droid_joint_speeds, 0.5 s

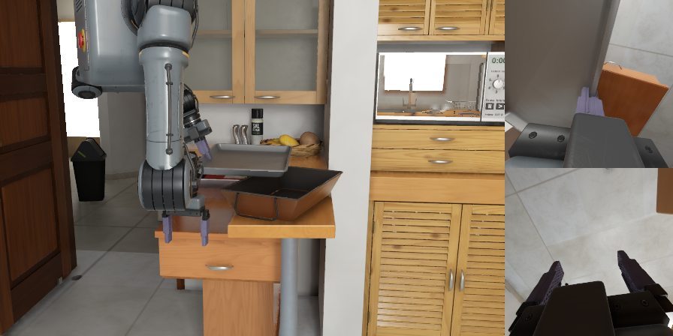R joints -6 15 -67 106 -1 -89 15, 150 30 142, 0 0 -100, 80 -60 0, 94. L joints -33 57 21 123 -67 -25 -26, 341 398 295, 35 -18 -92, -78 49 -39, 2. Torso joints 626. Base. Camera -200 -1175 597, 40 89 -20, 91 -41 0

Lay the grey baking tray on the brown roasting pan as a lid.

[0.00, 0.00, 0.00, -0.01, 0.00, 0.00, 0.00, 0.00, 1.23, 0.01, -1.24, -0.21, -0.13, -0.10, 0.01, 1.00, 0.001, 0.000, 0.000, 0.000]
